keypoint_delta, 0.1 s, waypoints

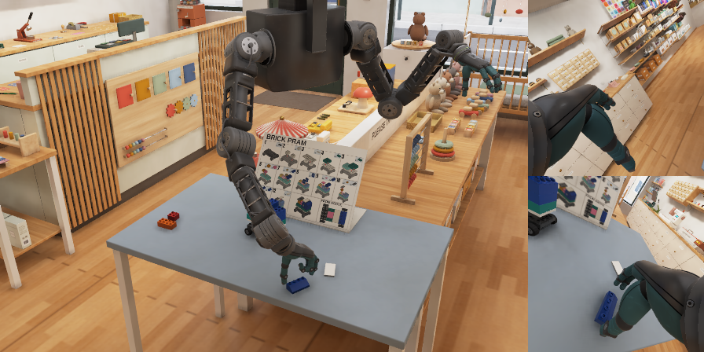R 81 913 1256, -2 100 1, 84 1 55, 78, tips 15 0 125, 24 93 125, 6 93 125, -10 40 66. L 722 493 1705, 17 94 -30, -48 34 81, 96, tips 15 12 123, 21 -106 124, 4 -106 125, -13 -107 122. Base. Camera 959, -1 42 91, 100 2 0

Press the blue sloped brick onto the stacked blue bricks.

R500526500t500500500i500500500m500500500r500500500 L500499500 B500500500
